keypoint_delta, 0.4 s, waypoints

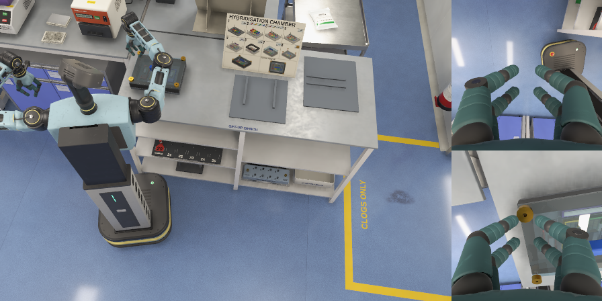R -438 1557 1467, 0 100 0, 96 0 -28, 21, tips 19 -19 131, 19 19 131, -19 18 131, -19 -18 131. L -906 1501 1144, 0 100 0, 100 0 -7, 21, tips 19 19 131, 19 -19 131, -19 -19 131, -19 18 131. Base. Camera 1660, 2 88 48, 100 -3 0

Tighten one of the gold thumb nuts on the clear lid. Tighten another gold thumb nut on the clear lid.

R550487498494499488507499512t500500500i500501500m500500500r500500500 L600511540497501526502500472t500500500i500500501m500500500r500500500 B500500500
